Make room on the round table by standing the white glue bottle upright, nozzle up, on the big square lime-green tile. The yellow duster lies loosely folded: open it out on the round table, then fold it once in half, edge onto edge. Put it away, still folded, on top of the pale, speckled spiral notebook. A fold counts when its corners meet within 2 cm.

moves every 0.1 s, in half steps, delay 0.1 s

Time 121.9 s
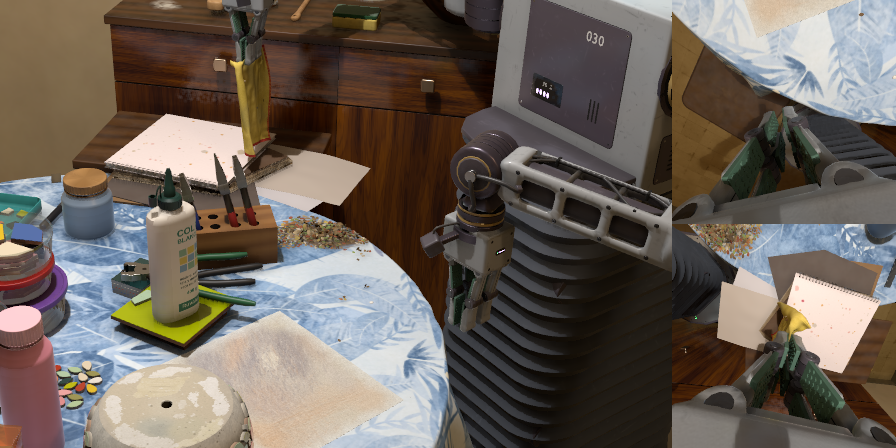C530 R463662697499600500406499534003e528629770 L552702550501600499436501577010e641651503

hold
hold
hold
hold
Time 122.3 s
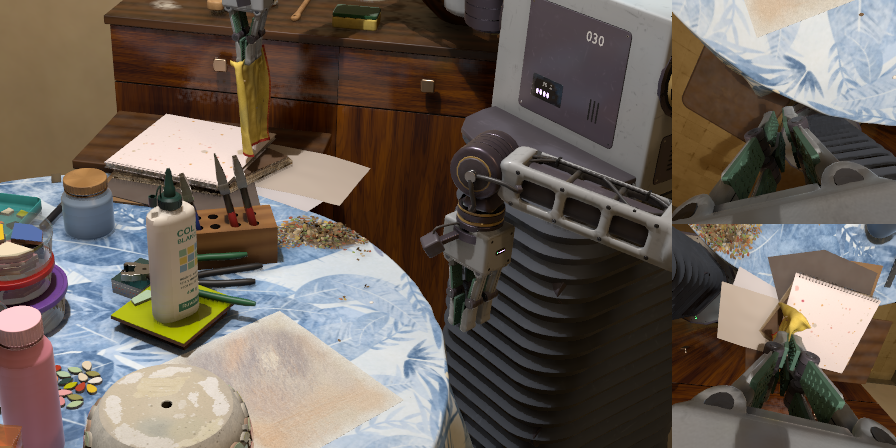C530 R463662697499600500406499534003e528629770 L552702550501600499436501577010e641651503

hold
hold
hold
hold
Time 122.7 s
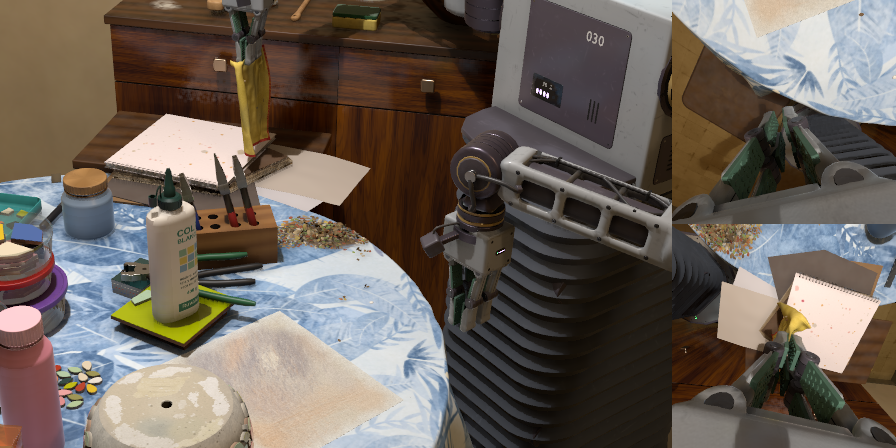C530 R463662697499600500406499534003e528629770 L552702550501600499436501577010e641651503

hold
hold
hold
hold
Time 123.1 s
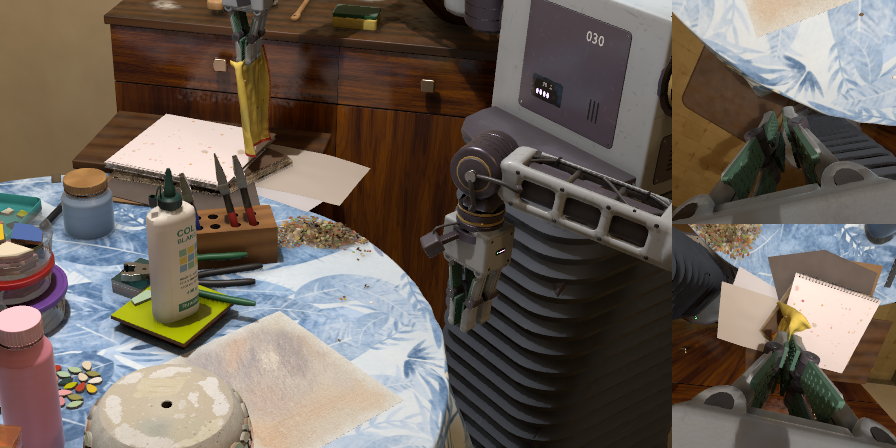C530 R463662697499600500406499534003e528629770 L552702550501600499436501577010e641651503

hold
hold
hold
hold
